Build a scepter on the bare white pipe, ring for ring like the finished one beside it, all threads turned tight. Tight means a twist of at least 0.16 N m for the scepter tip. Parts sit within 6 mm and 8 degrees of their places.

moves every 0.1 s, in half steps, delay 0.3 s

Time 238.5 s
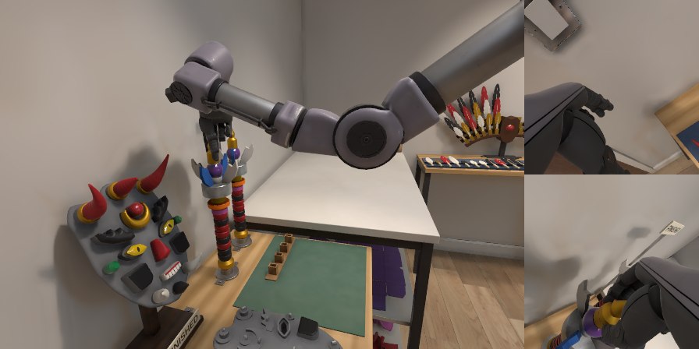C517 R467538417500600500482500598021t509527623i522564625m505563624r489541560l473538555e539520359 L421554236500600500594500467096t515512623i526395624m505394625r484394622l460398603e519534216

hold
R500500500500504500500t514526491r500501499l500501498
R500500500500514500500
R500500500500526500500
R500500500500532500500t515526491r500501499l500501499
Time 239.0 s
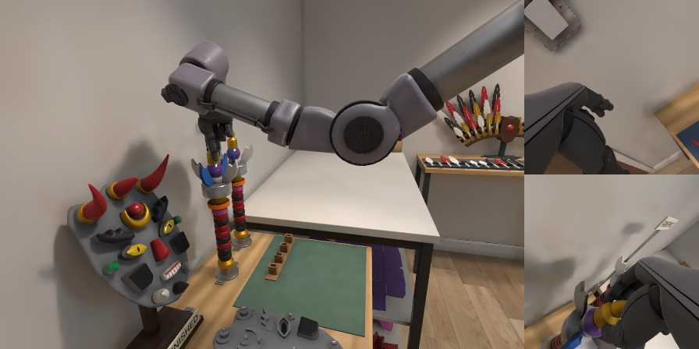C517 R467538417500600500488500599021t509527623i522564625m505563625r488542557l473539552e538519359 L421554236500600500594500467096t515512623i526395624m505394625r484394622l460398603e519534216

R498500500500532500500
R498500500500522500500t517526491i499486495
hold
R494500498500504500500m500492496
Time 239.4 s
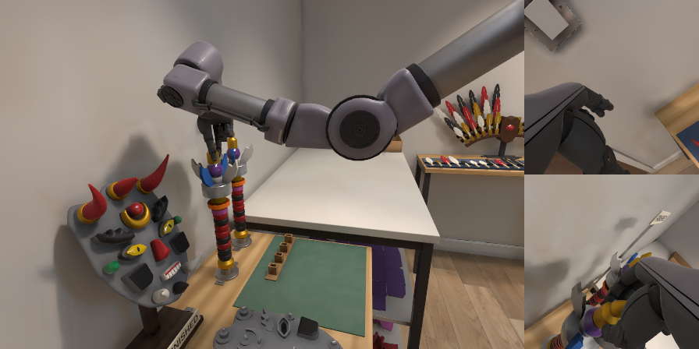C517 R467538417500600500504500600021t509527623i522564625m505562624r488543556l472540551e536515359 L421554236500600500594500467096t515512623i526395624m505394625r484394622l460398603e519534216

Rt517527490m500492497
hold
Rt512521494i499489497m500494498
R494500500500502498500t505507499i500496499m500498499
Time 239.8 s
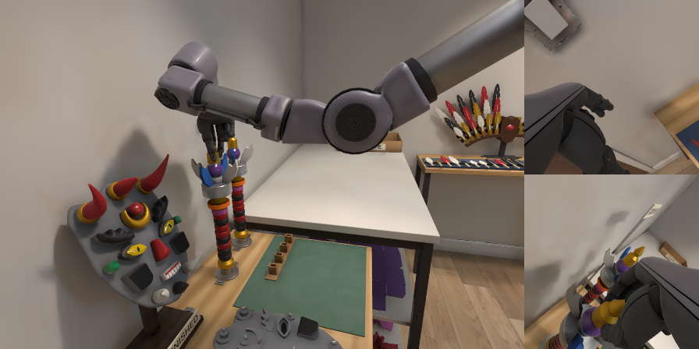C517 R468538417501600500511500599020t510527623i522564625m505561624r488543555l472540550e535514359 L422554236500600500594500467096t515512623i526395624m505394625r484394622l460398603e519534216

R492500501500502496500t500499500i500500499m500500499
Ri500501500
R494500498500500498500t502499500m500501500
R496500498500500498500t502500500i500501500
R496498498500500498500t502498500i500503500m500503500
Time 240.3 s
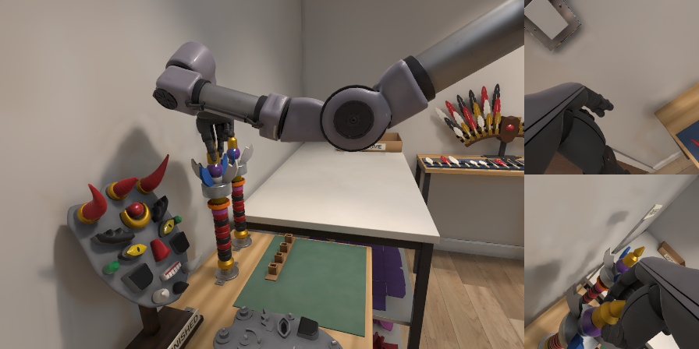C517 R467538418503600500511500599023t508526624i522565625m505562624r488543555l472540550e534512359 L422554236500600500594500467096t515512623i526395624m505394625r484394622l460398603e519534216

R498498498500500498500t503495500i501507500m500508500r500499503l500499503
R500498500t505491500i501509500m500513500r500497506l501498505
R518490501500498500500t504491500i501511500m500515500r500498507l501497506
R538480499500494502500t502494501i501507500m500509501r500498506l500499505
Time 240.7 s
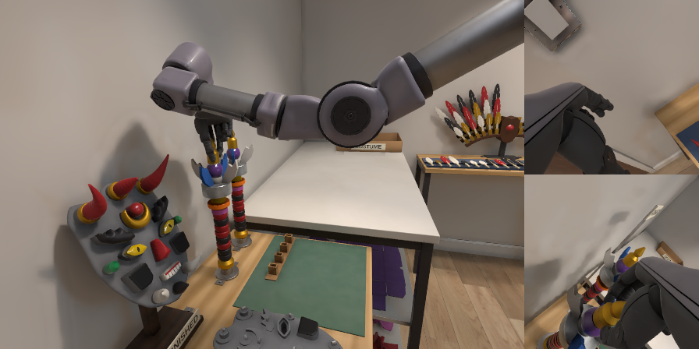C517 R467538417504600500511500599027t510524624i522567625m505564624r488543555l472540550e533512360 L421554236500600500594500467096t515512623i526395624m505394625r484394622l460398603e519534216

R561474489499488508500m500503501r500500505l500500504
R576472478497480514500r500500503
R585480461496470520500t501500500
R580490448496462524500
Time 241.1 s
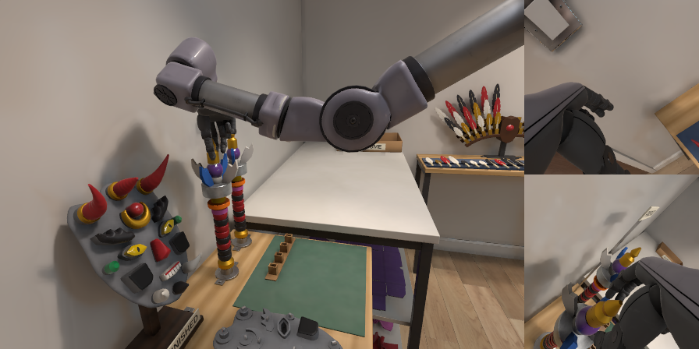C517 R471535417503600500509500600050t514514624i523579625m505580625r489540563l473538557e538518359 L421553236500600500594500467096t515512623i526395624m505394625r484394622l460398603e519534216

R573498438494458529500
R567500437494458529500
R564502441494460527500
R562504445494464525500
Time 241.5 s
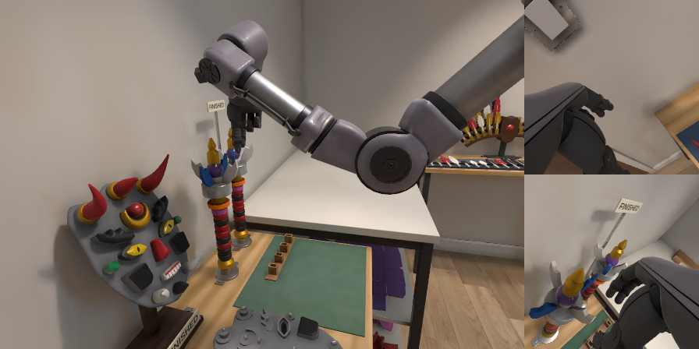C517 R487531408487599496486502599050t515514624i523579625m505579625r489540565l473538559e553535352 L421553236500600500594500467096t515512623i526395624m505394625r484394622l460398603e519534216

R553508460495476518500
R542508473497486510500
R523506486
hold
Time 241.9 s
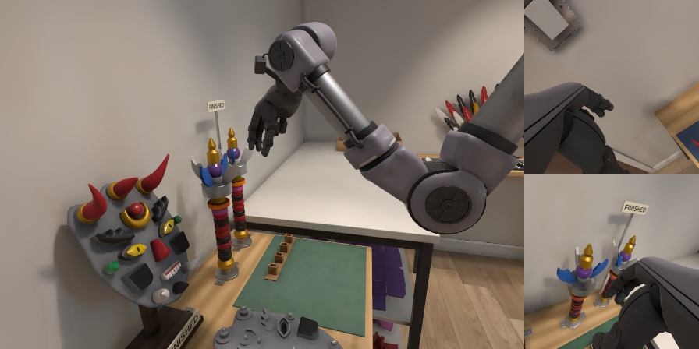C517 R500531396471595487460500592050t515514624i523579625m505579625r489540566l473538559e569545346 L421554236500600500594500467096t515512623i526395624m505394625r484394622l460398603e519534216

hold
hold
hold
hold
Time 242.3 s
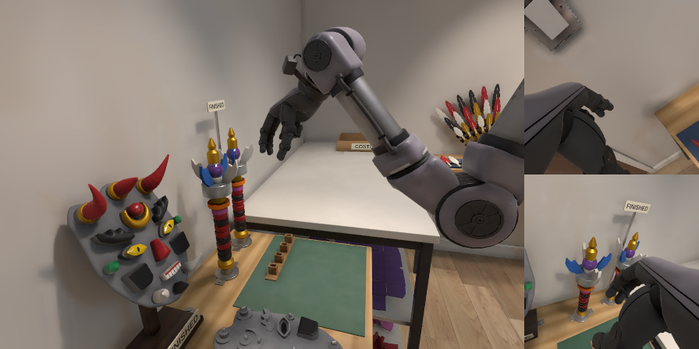C517 R504532394469594485457500590050t515514624i523579625m505579625r489540566l473538559e573547345 L421553236500600500594500467096t515512623i526395624m505394625r484394622l460398603e519534216

hold
hold
hold
hold
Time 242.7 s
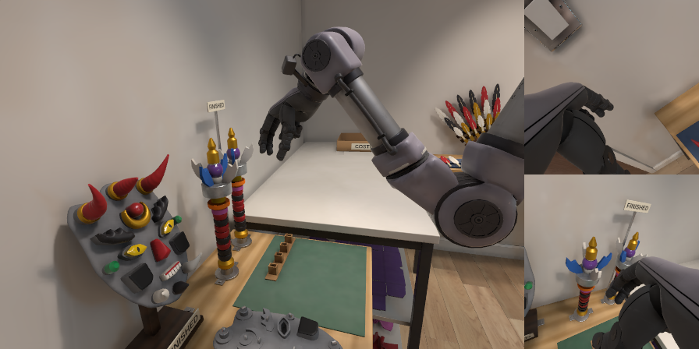C517 R504532394469594485457500590050t515514624i523579625m505579625r489540566l473538559e573547345 L421554236500600500594500467096t515512623i526395624m505394625r484394622l460398603e519534216

hold
hold
hold
hold
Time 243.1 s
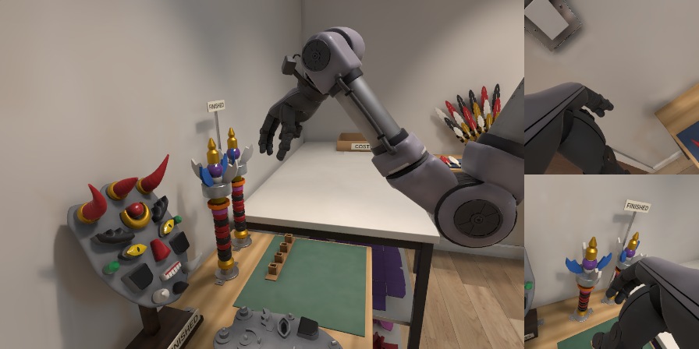C517 R504532394469594485457500590050t515514624i523579625m505579625r489540566l473538559e573547345 L421554236500600500594500467096t515512623i526395624m505394625r484394622l460398603e519534216

done
